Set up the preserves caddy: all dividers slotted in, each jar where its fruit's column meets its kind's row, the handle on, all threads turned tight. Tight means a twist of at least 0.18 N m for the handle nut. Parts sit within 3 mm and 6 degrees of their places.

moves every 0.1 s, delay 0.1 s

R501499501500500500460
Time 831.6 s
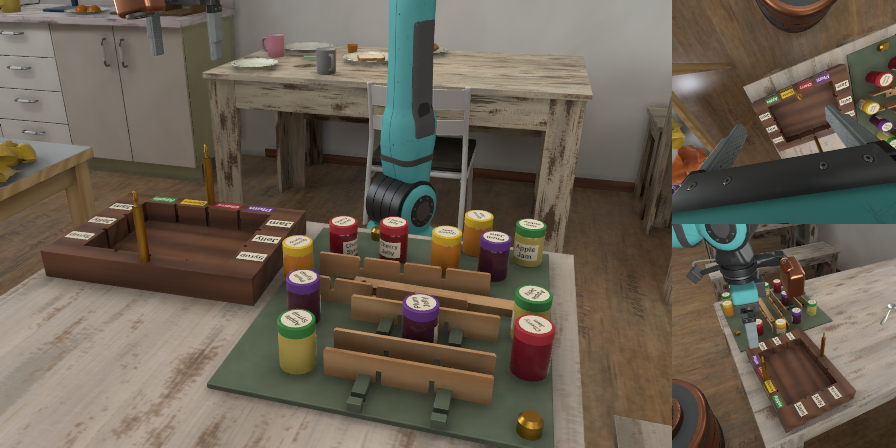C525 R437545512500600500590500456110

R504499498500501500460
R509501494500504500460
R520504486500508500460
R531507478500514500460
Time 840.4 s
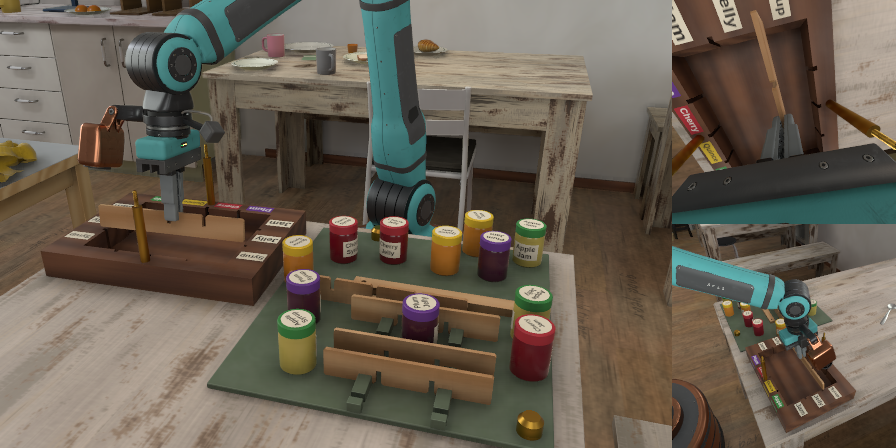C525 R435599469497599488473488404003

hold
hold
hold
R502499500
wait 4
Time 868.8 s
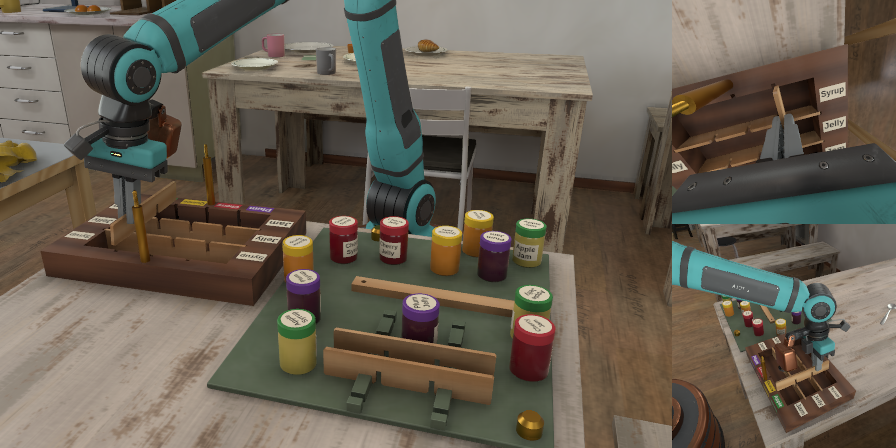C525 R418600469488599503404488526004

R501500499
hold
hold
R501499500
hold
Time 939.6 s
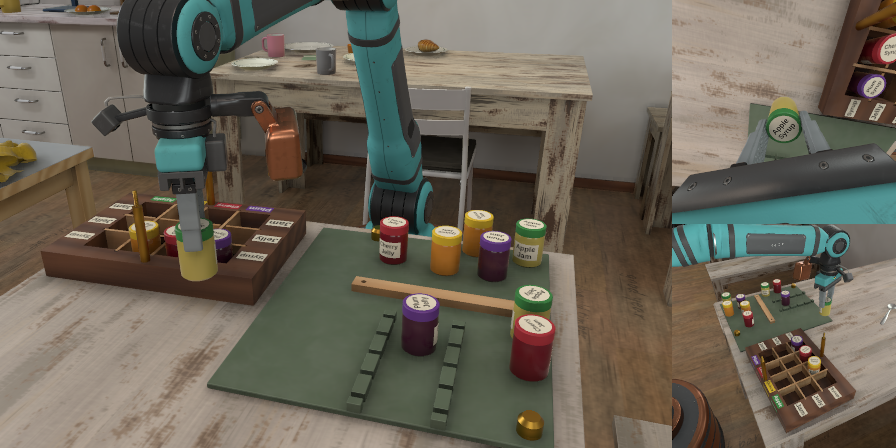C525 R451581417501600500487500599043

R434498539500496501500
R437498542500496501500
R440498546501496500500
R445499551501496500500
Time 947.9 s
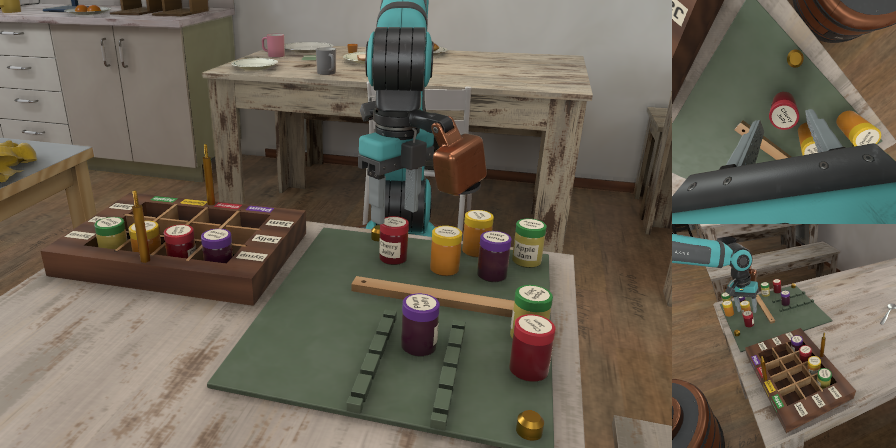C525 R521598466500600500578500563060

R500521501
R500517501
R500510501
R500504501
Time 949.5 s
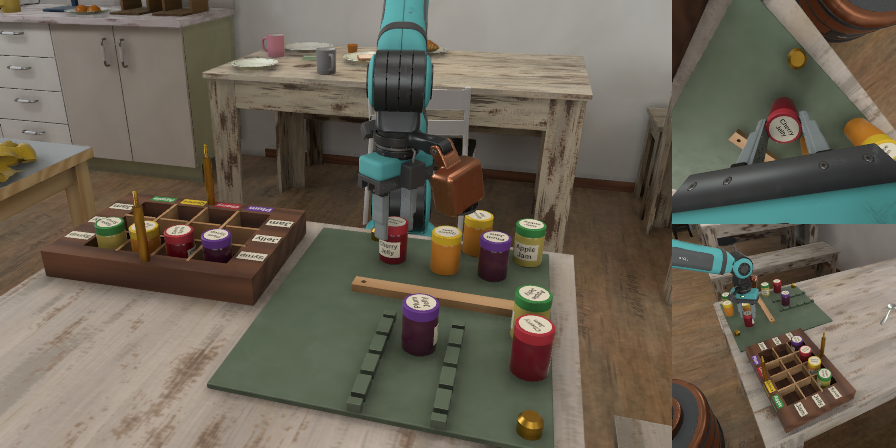C525 R520603466499600500578500562042

R480461503499501500500
R463459506499503500500
R448463508500504500500
R436473509500505500500
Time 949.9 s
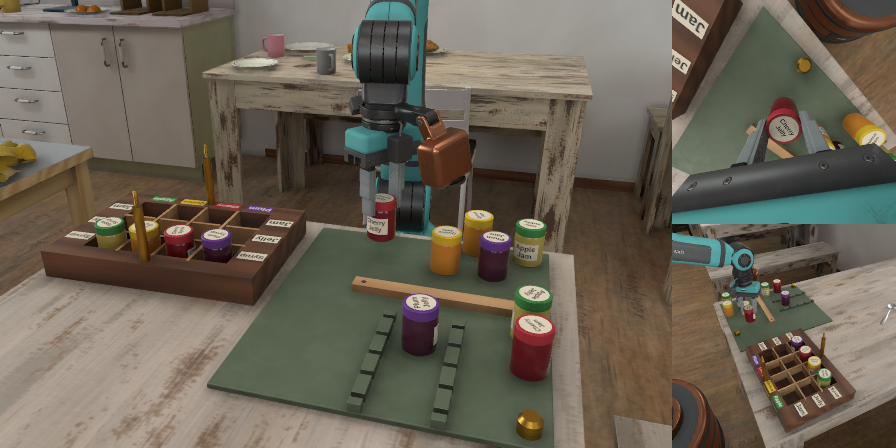C525 R511592467500600500580500561042

R429482510500505500500
R426490510500506500500
R425494511500506501500
R424497511500506501500
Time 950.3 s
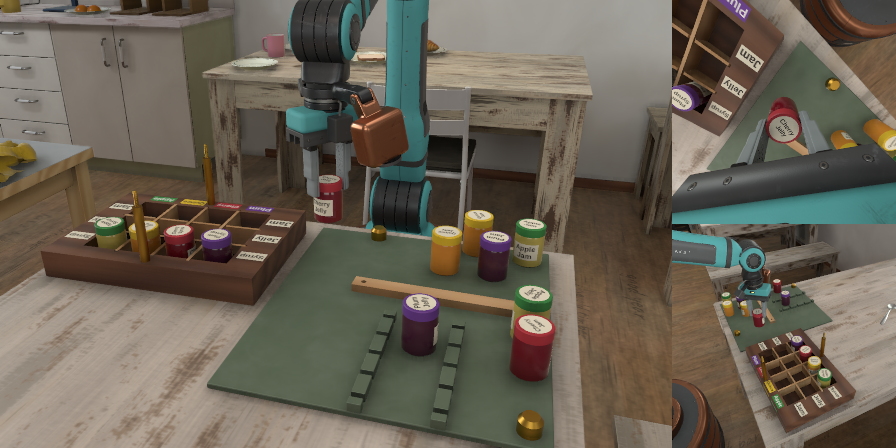C525 R489588469501600500583500556042

R424499511500506501500
R424500510500506501500
R424501510501506501500
R425502510501506501500
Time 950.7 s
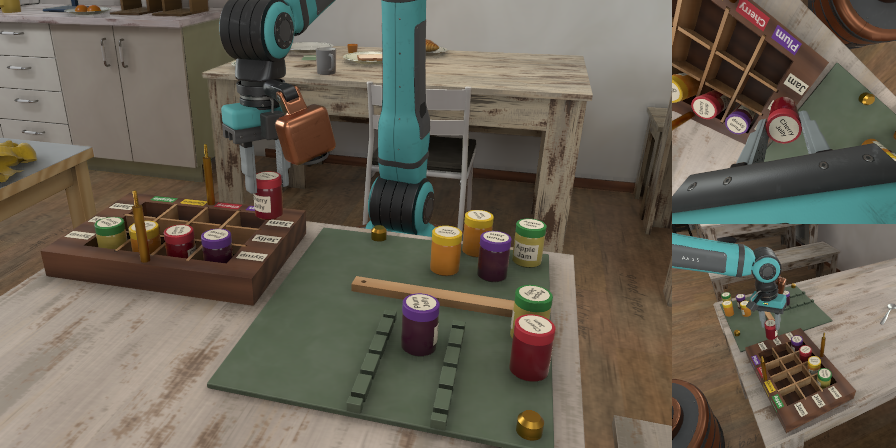C525 R466588472500600500586500550042

R428503510500505501500
R440506509500504501500
R455509507500503501500
R473513504
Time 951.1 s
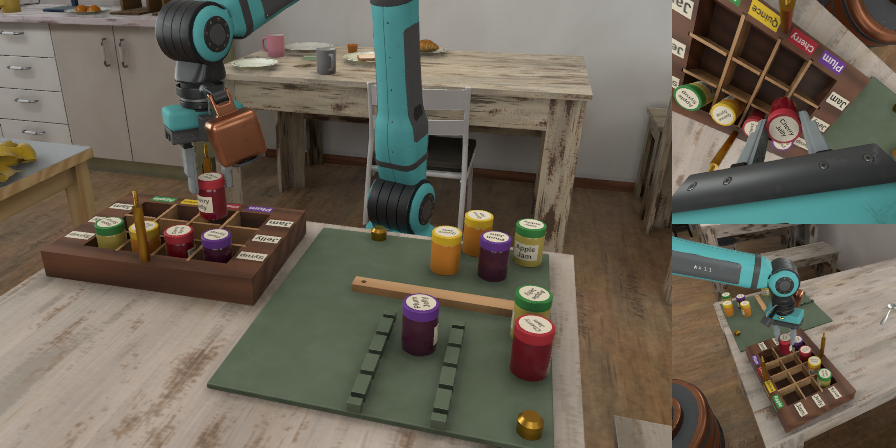C525 R446589475500600500589500546042

R486514502
R495511501500501500500
hold
R501502501
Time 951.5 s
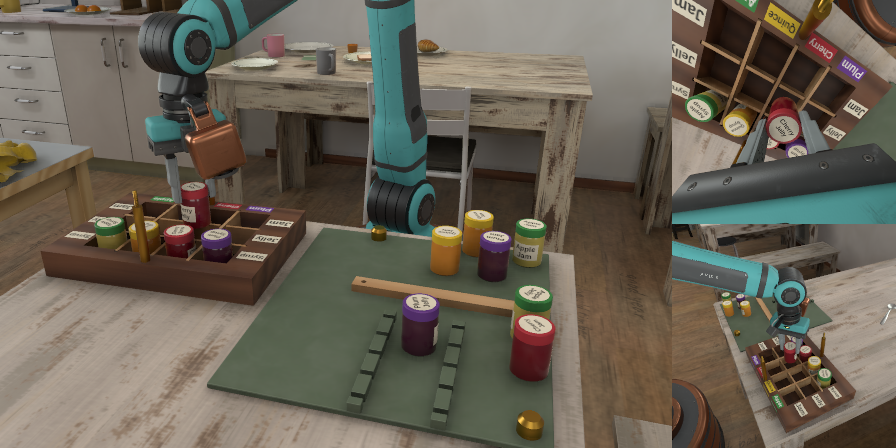C525 R442593475500600500589500545042

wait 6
R501499500
hold
hold
R501503500
R501509500
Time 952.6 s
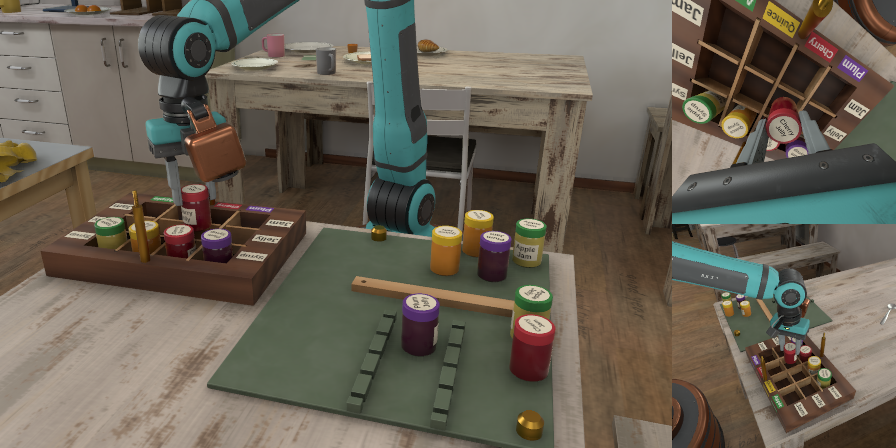C525 R443594475500600500589500545042

R501519500
R501526500
R501526500
R501521500
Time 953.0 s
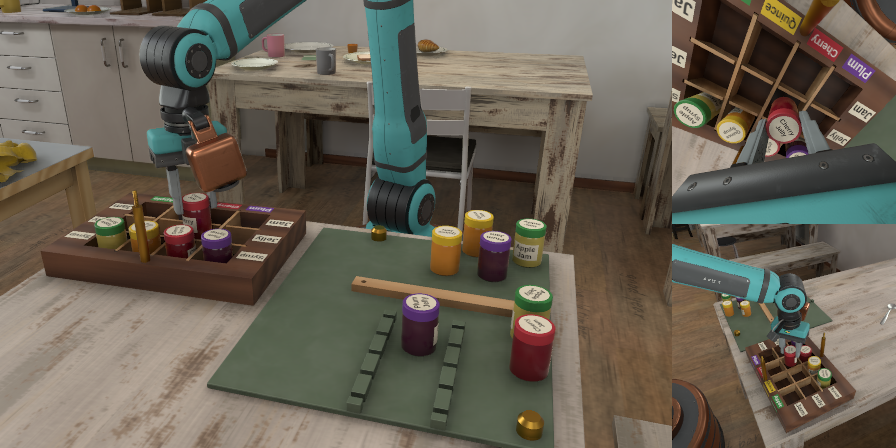C525 R443600475500600500589500545042

R501513500
R501508501500500500511
hold
hold
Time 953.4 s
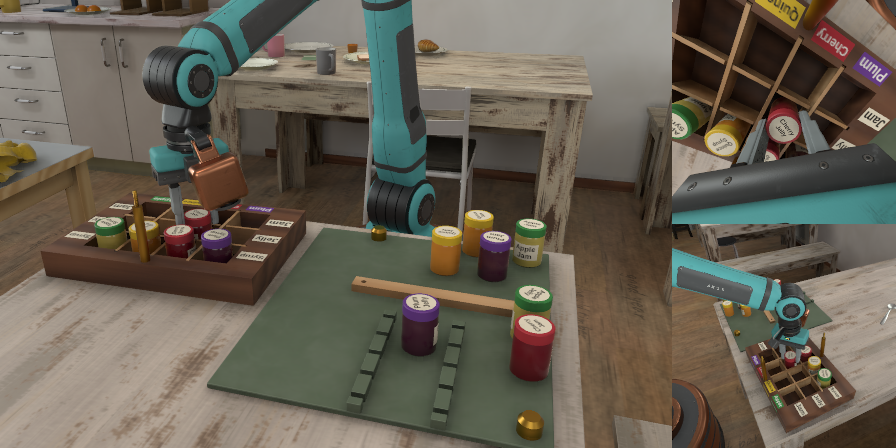C525 R443605475500600500589500545053

hold
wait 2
R501492500
R501483500
R504468498
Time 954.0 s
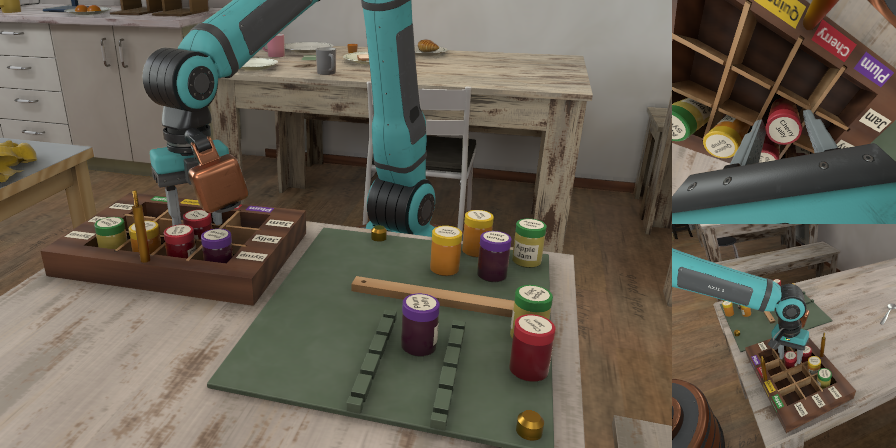C525 R443604475500600500589500545053

R507456495500500500506
R516453488
R525458480
R537471470
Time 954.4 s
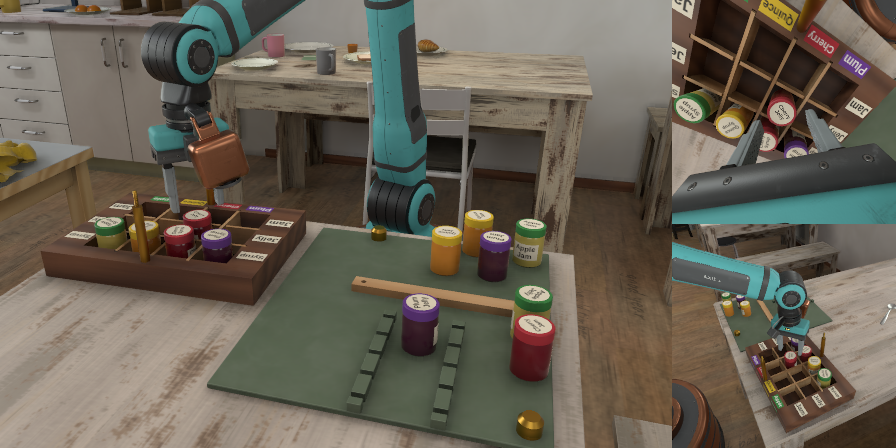C525 R445592472500600500589500545059

R546483462
R553492456
R557497454
R558498453
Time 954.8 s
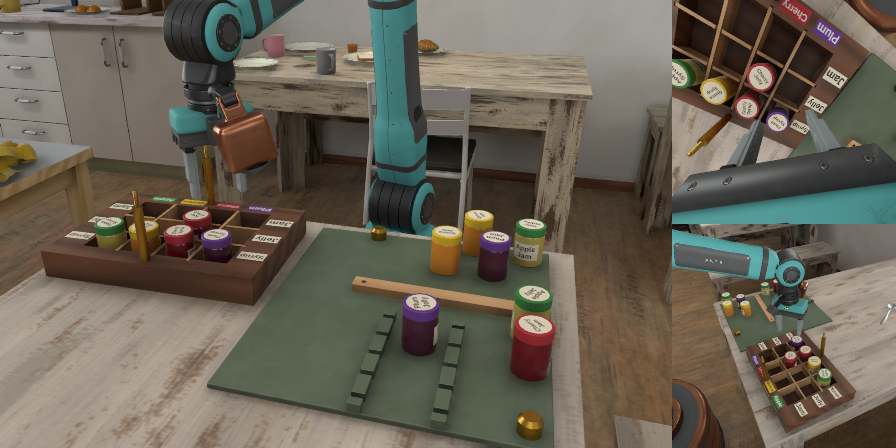C525 R459587461500600501589500545059

R559498453499499500500
R558499452
R558500452
R558499452
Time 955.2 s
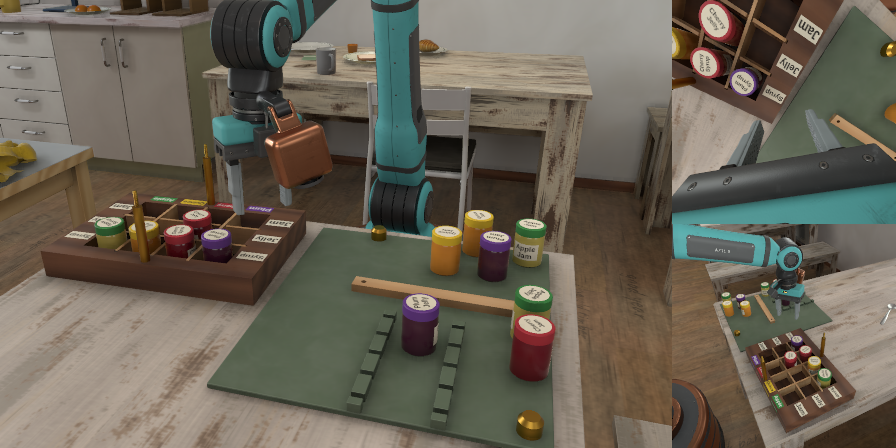C525 R477587446500600500589500545059

R558499452
R558499452
R558499452
R558500452
